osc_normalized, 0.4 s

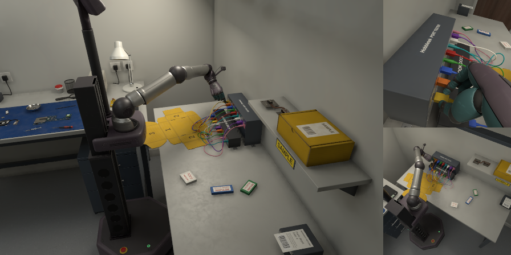R 678 264 983, 43 -11 -90, -11 -99 6, 3, tips 15 35 123, 15 60 126, 6 45 63, -10 43 56, -22 42 51. Base. Camera 205 -1341 1819, 13 84 -53, 98 -17 -4

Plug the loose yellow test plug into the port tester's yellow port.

[-0.005, 0.000, -0.029, 0.007, -0.334, 0.001, 1.00, 0.000, 0.000, 0.000, 0.000, 0.000, 0.000, 0.000, 0.000, 0.000, 0.000, 0.000, 0.000, 0.000, 0.000, 0.000, 0.000, 0.000, 0.000]
